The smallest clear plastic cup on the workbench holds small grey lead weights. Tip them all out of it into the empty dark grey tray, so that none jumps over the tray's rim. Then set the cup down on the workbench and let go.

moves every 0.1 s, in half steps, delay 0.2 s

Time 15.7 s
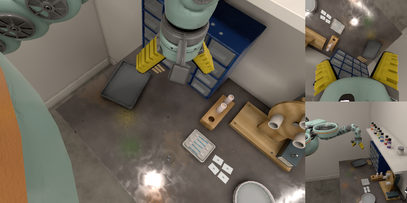C566 R512574303501600500400501499087e473529297

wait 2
R502502499498500500500
R505508495495500497500
R511512490491498496500
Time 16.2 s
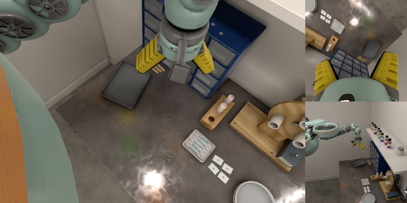C566 R512574303501600500400501499087e473529298

R513516487489498493500
R518520484485498492500
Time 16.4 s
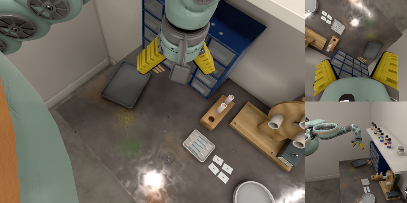C566 R513575303502600499400502499087e473530298

R519526482481496491500
R521530480478494489500
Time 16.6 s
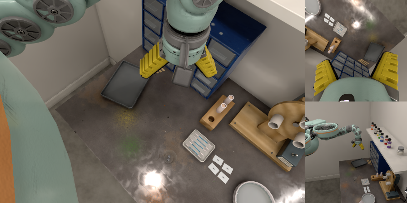C566 R515577301505600493400505498087e473533299

R524530479476492488500
R526532477475490486500
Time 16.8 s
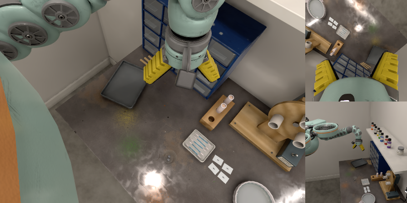C566 R517580299508599486400507496087e473537301

R526534477473490485500
R523536481472488487500
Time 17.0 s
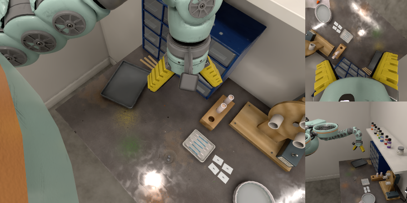C566 R519583297512597480401510493087e474539302

R523536481470486487500
R521538480471484485500
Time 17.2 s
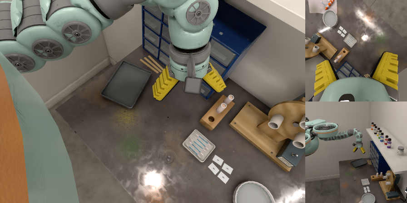C566 R522587295518594471402515488087e473545303

R516542485470482487500e487584509
R513542487470482489500e485582504
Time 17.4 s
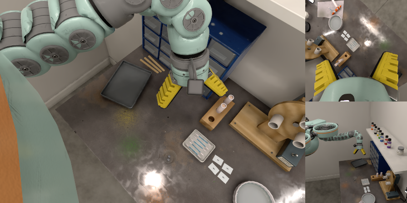C566 R524590293524589462403518482087e473551305

R511544490470480489500e476580505
R504544491472478489500e472580504
